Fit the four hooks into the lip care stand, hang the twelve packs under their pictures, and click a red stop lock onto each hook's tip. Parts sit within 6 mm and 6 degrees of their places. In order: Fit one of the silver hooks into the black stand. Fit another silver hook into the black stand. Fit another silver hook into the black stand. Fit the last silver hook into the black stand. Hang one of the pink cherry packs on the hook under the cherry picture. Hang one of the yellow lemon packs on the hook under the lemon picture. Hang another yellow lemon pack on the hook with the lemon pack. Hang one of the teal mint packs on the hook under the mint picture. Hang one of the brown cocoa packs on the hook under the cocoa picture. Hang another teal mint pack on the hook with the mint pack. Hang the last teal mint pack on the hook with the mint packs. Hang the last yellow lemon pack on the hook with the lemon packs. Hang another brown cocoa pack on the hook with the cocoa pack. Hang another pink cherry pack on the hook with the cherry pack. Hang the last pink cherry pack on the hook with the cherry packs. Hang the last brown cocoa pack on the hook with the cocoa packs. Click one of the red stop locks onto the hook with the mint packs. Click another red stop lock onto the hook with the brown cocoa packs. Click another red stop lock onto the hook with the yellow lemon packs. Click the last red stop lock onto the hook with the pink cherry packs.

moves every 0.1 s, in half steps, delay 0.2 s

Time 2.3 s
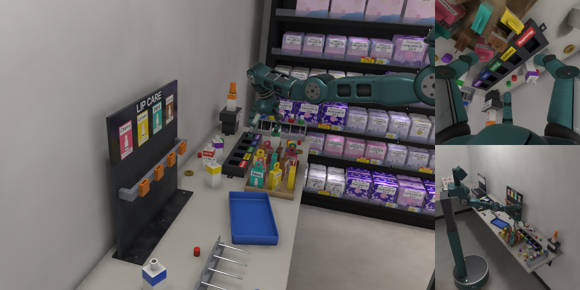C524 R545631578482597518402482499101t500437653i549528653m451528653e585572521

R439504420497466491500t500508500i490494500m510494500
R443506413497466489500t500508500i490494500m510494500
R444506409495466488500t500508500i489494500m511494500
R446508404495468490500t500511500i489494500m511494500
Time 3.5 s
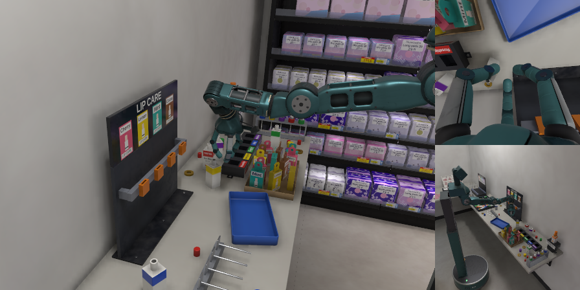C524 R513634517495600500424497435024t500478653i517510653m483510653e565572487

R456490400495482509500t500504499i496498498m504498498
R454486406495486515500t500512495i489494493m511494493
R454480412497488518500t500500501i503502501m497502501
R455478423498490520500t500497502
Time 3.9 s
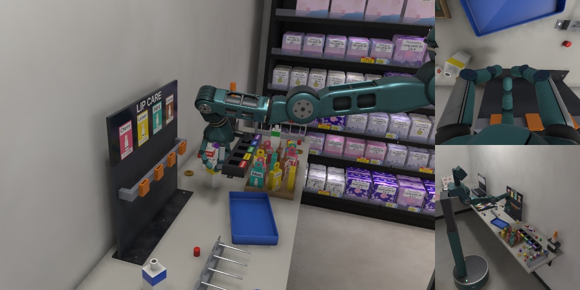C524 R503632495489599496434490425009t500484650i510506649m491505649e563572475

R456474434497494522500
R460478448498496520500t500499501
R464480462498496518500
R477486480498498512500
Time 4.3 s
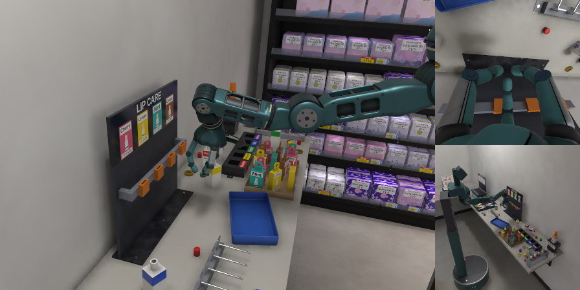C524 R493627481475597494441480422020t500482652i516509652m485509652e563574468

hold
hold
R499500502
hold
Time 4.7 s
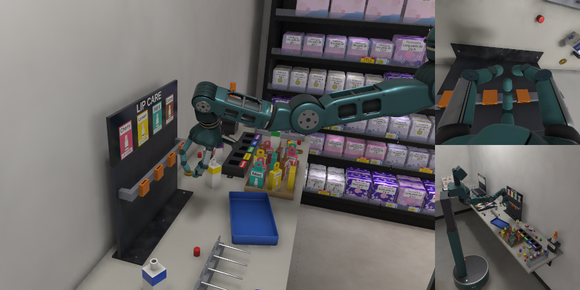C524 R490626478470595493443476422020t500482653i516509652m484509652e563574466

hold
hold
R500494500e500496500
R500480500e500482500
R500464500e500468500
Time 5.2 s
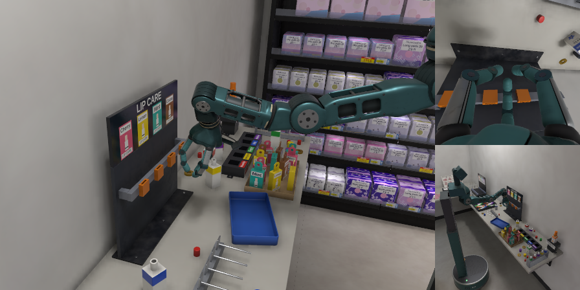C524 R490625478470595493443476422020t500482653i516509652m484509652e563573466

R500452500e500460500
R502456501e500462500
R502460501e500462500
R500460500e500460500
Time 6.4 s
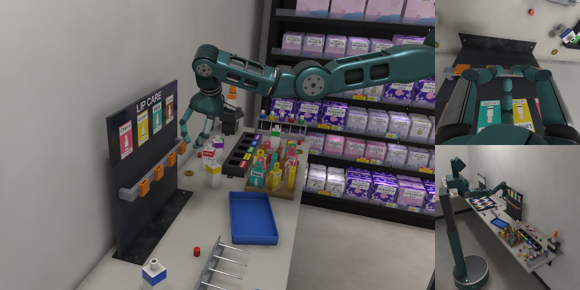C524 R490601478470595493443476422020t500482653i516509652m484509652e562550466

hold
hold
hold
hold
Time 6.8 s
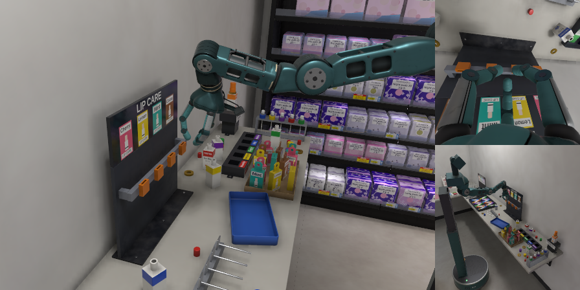C524 R490600478470595493443476422020t500482653i516509652m484509652e563548466

B500500499
B502500494
B505500487
B507500478
B510500470
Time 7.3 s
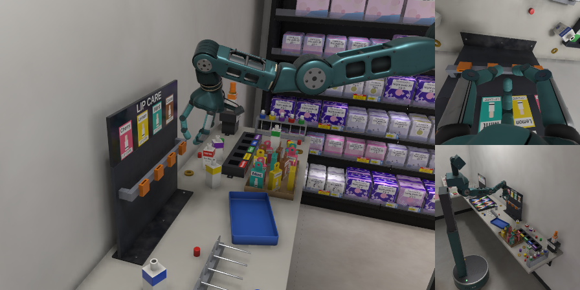C524 R490599480470595494442476422020t500482653i516509652m484509652e563548467

R498500506 B512500462
B515499455
R501500504 B517499448
B519499443
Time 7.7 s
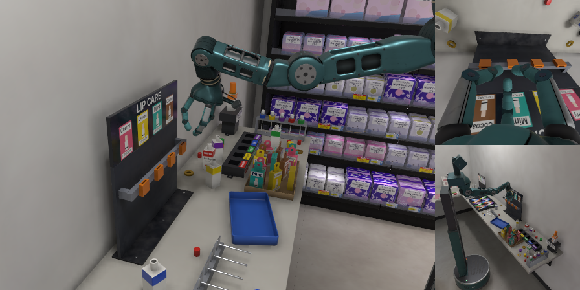C524 R489600502469595497433476429020t500482653i516509652m484509652e560548482

B521499438
B523499432
R501500503 B524498427
B525498422
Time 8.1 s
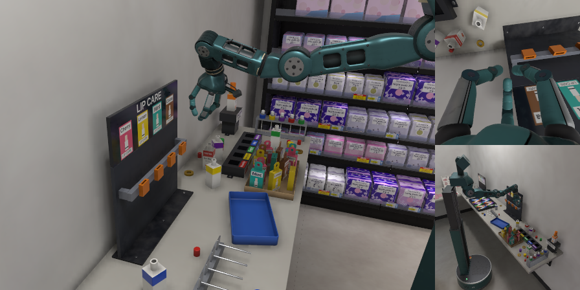C524 R494599538469595503422476443020t500482653i516509652m484509652e559548505

B527498420
B528498419
B528498417
B528498416
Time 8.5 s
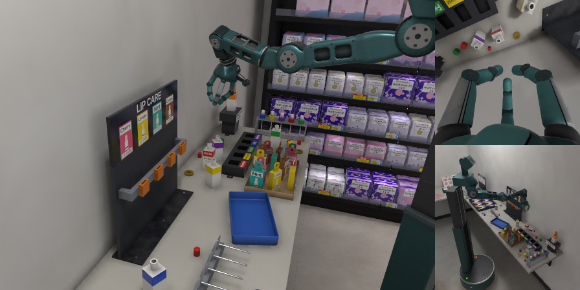C524 R509600582471595510410476463020t500482653i516509652m484509652e565548534

B528497415
B528497416
B527497419
B526498423
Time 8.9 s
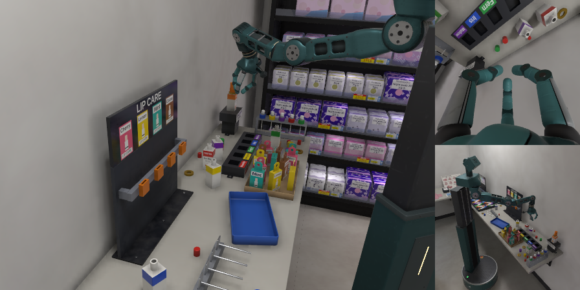C524 R537600624474595517404476487020t500482653i516509652m484509652e579548563

B525498425
B525498428
B523498431
B521498437
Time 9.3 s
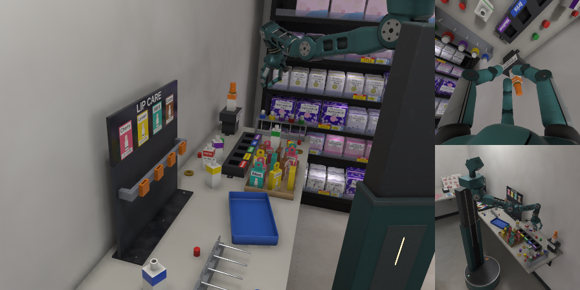C524 R570600654479595522403476509020t500482653i516509652m484509652e597548586

B519498443
B517498449
R499498497 B515499456
R497498497 B512499463
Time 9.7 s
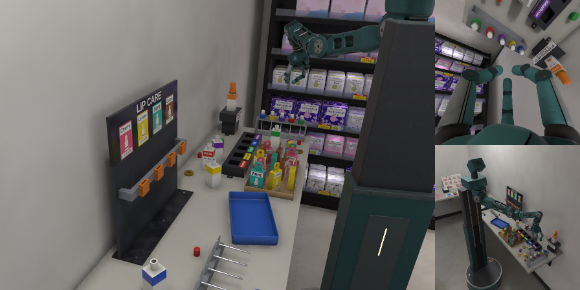C524 R600600673483595525406476526020t500482653i516509652m484509652e614548600

B510499470
B508499476
R498500499 B505499484
R496500499
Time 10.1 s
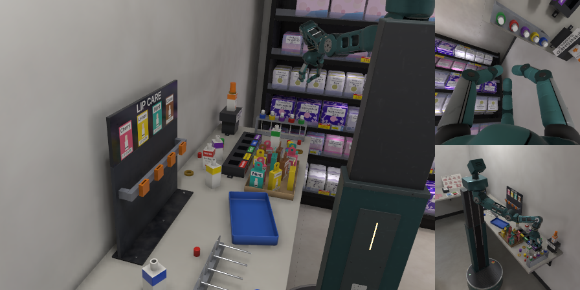C524 R616600680485595527409476534020t500482653i516509652m484509652e624548606

B497499497
B490499498
B480499497
B471499495
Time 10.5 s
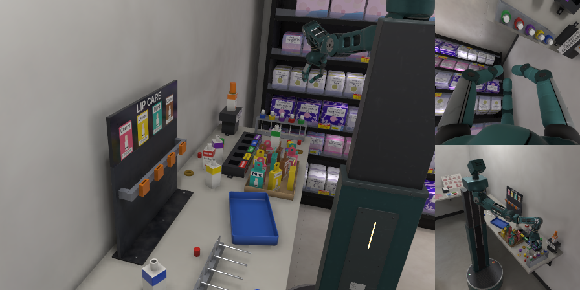C524 R617600679485595527409476535020t500482653i516509652m484509652e624548605

B463500492
B456500491
B449500492
B444500492
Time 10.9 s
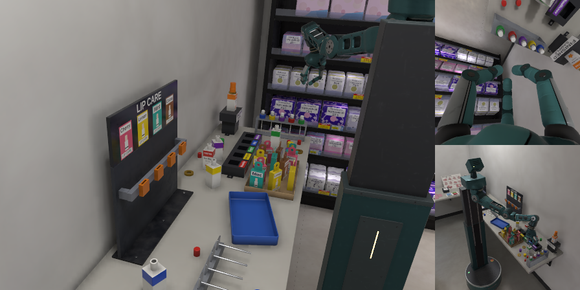C524 R613600664486595527409476535020t500482653i516509652m484509652e621548591

B439501491
B434501491
B431501493
B429501495
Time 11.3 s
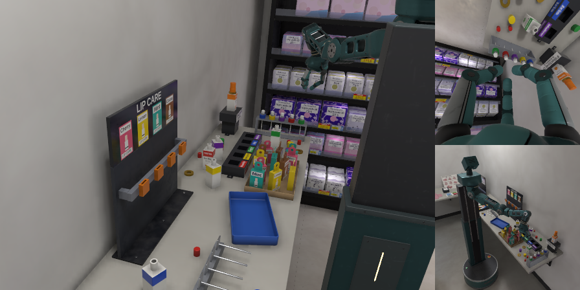C524 R609600640486595527410476536020t500482653i516509652m484509652e615548566

B429501495
B429502495
B431502495
B433501498
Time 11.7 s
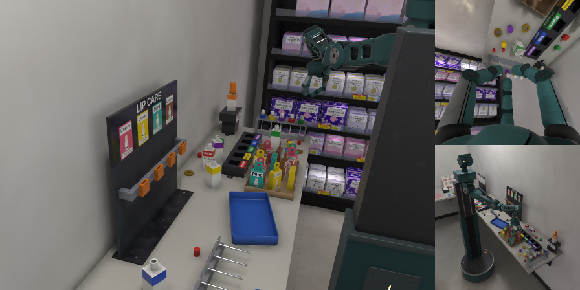C524 R603599613486595528410476537020t500482653i516509652m484509652e610548544

B437501500
B442501499
B448501499
B455501500
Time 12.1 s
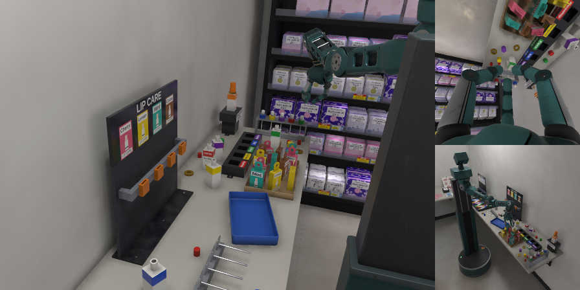C524 R597599584487595528411476538020t500482653i516509652m484509652e603548510

B462501500
B470501501
B478501502
B487501502
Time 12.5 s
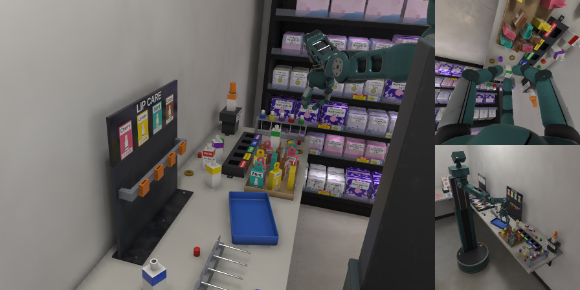C524 R594599567487595528411476538020t500482653i516509652m484509652e598548494

hold
hold
hold
hold
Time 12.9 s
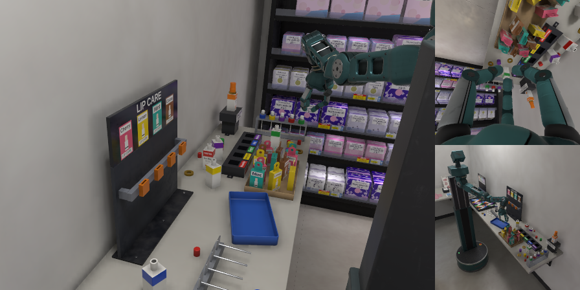C524 R592599564487595528411476538020t500482653i516509652m484509652e597548491

hold
hold
hold
hold
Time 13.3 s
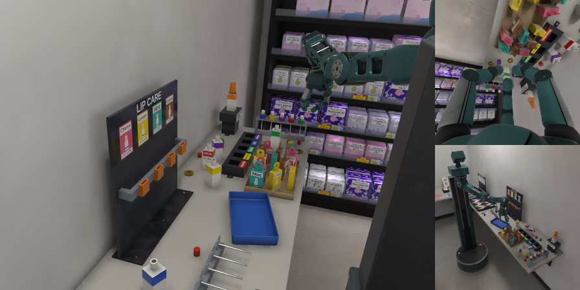C524 R592600565486595528411476538020t500482653i516509652m484509652e597548491

hold
R487508494499494497500 B500500500
R471512485499486496500
R456518474498478493500
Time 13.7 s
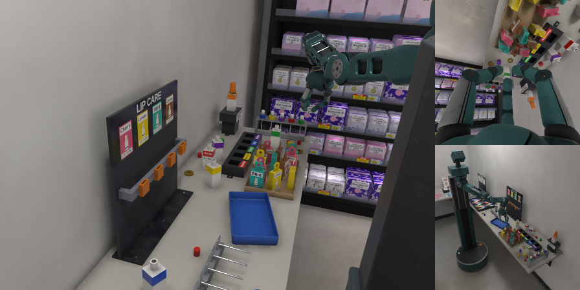C524 R591600564487595527410477537020t500482653i516509652m484509652e597549491

R446522466498474493500
R435528459499470491500
R431530453497466491500
R425532445497464489500
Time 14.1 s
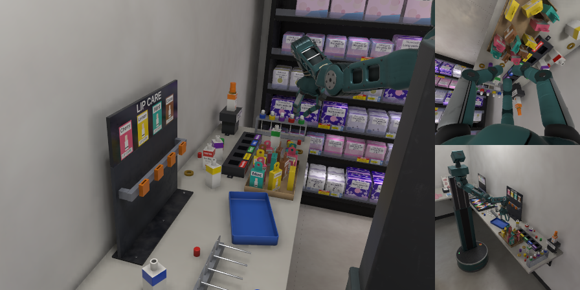C524 R580605557487596524404482520020t500482653i516509652m484509652e590558485

R423530438499464489500
R421530431500464492500
R422528428500462492500
R426528422500462492500
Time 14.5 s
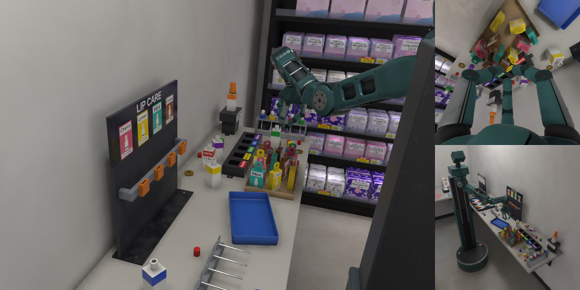C524 R564611545489597519401490493020t500482653i516509652m484509652e581570475

R427524419502462492500
R432520416502462492500
R433518412502462494500
R436516409502464494500
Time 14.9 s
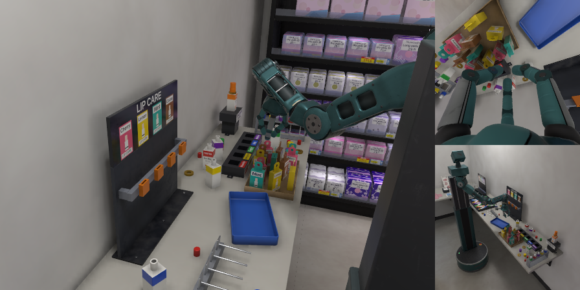C524 R548616527490598518406496466020t500482653i516509652m484509652e575580461

R439512406502462494500
R444510405502462494500
R446508404502462494500
R449506400500462494500
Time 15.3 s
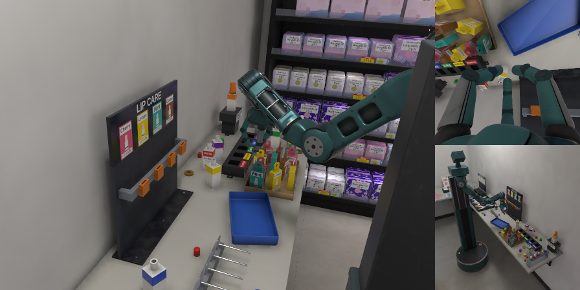C524 R535619507489598517419501441020t500482653i516509652m484509652e572588447

R452504399499462496500
R454504400501462496500
R456502398501462496500
R459502397499462496500
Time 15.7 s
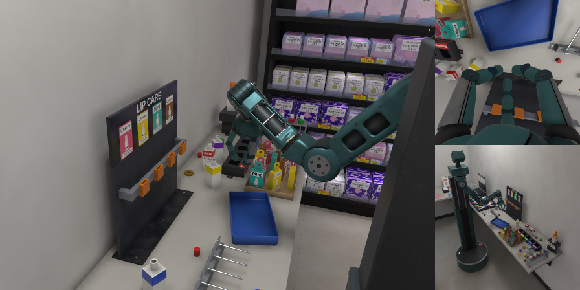C524 R525620489489598515436504423020t500482653i516509652m484509652e571592437

R459502397497462495500
R461502396497462495500
R462502394499462496500
R464504394499464496500
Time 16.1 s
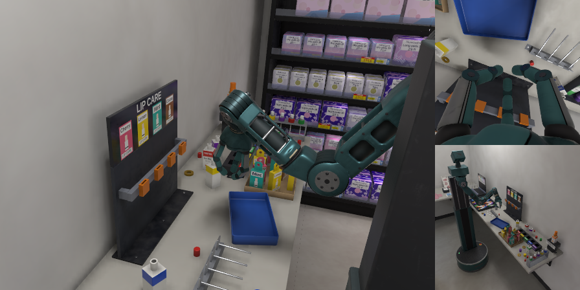C524 R516621466489599512461507408020t500482653i516509652m484509652e571596426

R466506395497464495500
R468508394497464495500
R470512394497466497500
R471518397497468497500
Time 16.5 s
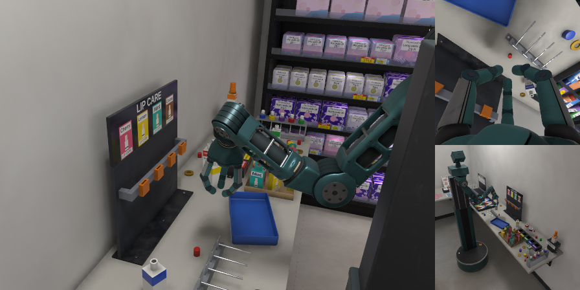C524 R507622441490599508491507401020t500482653i516509652m484509652e570596414

R475524400497470497500
R476530409498474499500
R479538418498478499500
R485550433498482499500
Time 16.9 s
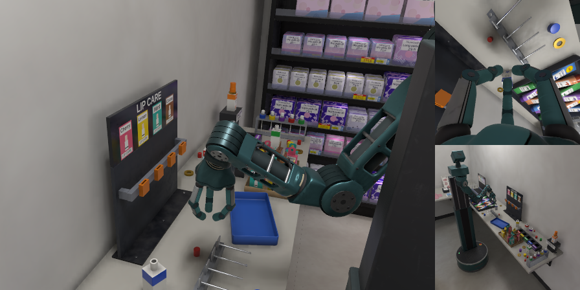C524 R502627419491599505513506401020t500482653i516509652m484509652e569596406

R489560448498486499500
R494574473498492499500
R498580493
R500572500
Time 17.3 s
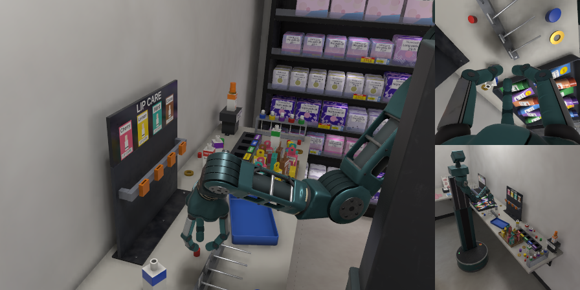C524 R499638408492600503523505403020t500482653i516509652m484509652e570596402

R500558500
R500540500
R502526501
hold
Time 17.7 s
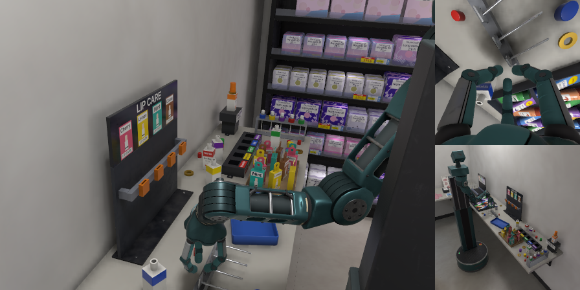C524 R499653408492600503523505403020t500482653i516509652m484509652e572598402

hold
R499500502
hold
hold
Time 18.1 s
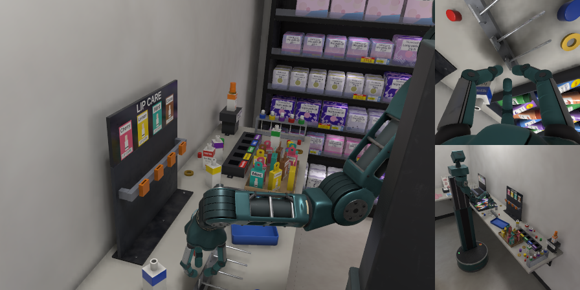C524 R499654408491600503523505403020t500482653i516509652m484509652e573598402

hold
R499510504
R500522508
R500528506
R501528503
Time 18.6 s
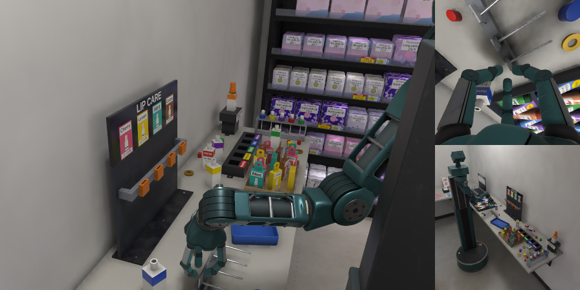C524 R499655409491600503523505403020t500482653i516509652m484509652e573598403

R500518500
R500510500
hold
hold
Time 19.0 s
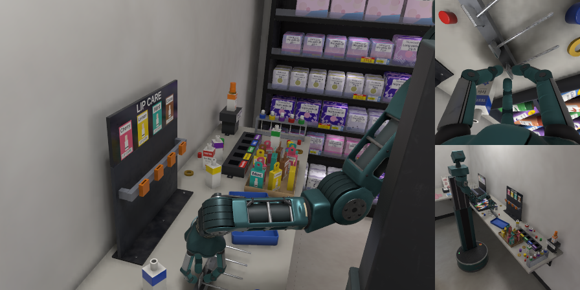C524 R499661409492600503523505403020t500482653i516509652m484509652e572598403

Rt500503500i498499500m502499500
Rt500505500i496498500m504498500
Rt500506500
Rt500505500i496498500m504498500
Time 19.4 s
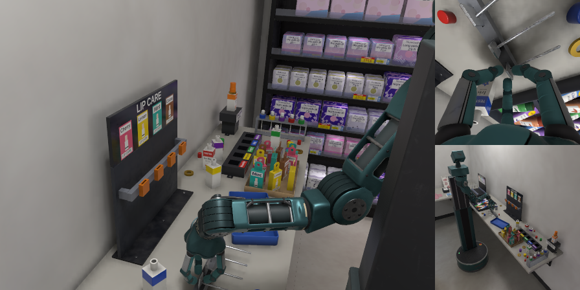C524 R499661409491600503523505403016t500484653i514508652m486508652e572598403

Rt500505500i496498500m504498500
Rt500505500i496498500m504498500
Rt500501500i501500500m504498500
Rm504497500
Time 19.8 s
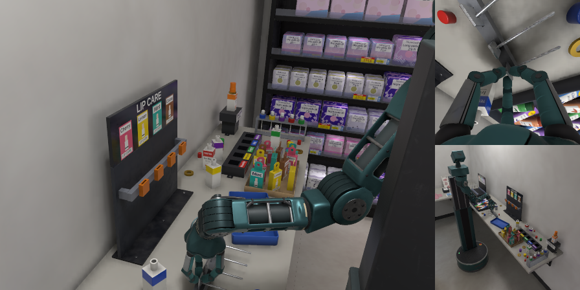C524 R499661409491600503523505403007t500490653i511507653m490506653e572598403

Ri500500499m505497500
Rt500506498i493496497m505497497
Rt500513493i484491491m514492490
Rt500516491i480488487m518490486
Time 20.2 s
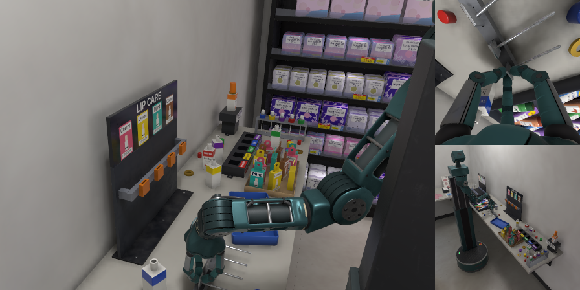C524 R499661409491600503523505403005t500490653i512507653m493504653e572598403

Rt500517489i477487484m521488483
Rt500519488i475485482m523487481
hold
hold
Ri475486482
hold
hold
R500496500
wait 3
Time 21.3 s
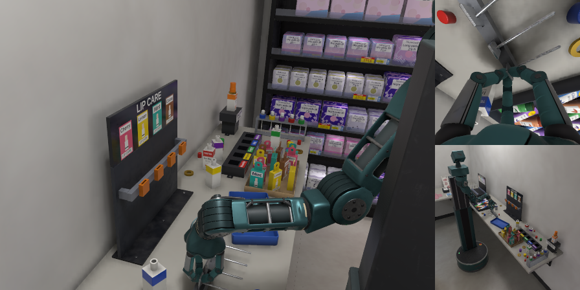C524 R499661409492600503523505403000t500494651i510506652m494503651e572598403

R500494500
R500486500
R500474500
R502462501
